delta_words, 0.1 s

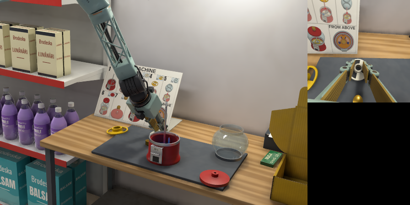R 59 733 1719, 37 77 52, 82 0 -57, 32. Camera 789, 1 33 94, 100 -4 0

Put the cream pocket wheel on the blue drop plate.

R up 17 near 2 tipaway 0 close 32
